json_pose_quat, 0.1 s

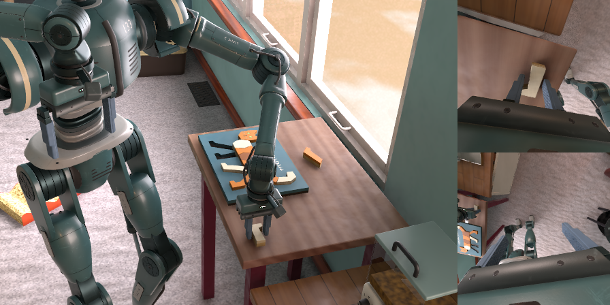R 386 -250 494, 0 0 -100, 0 -100 0, 110. L 440 198 21, 0 0 -100, -47 -88 0, 37. Base. Camera 1172 -713 1070, -56 61 -56, 72 69 3
{"right": {"position": [0.386, -0.250, 0.494], "rotation": [0.000, -1.000, 0.000, 0.000], "gripper": 0.110}, "left": {"position": [0.440, 0.198, 0.021], "rotation": [0.000, -0.970, 0.244, 0.002], "gripper": 0.037}, "base": [0.000, 0.000, 0.000]}

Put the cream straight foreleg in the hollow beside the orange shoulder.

{"left": {"gripper": 0.018}}
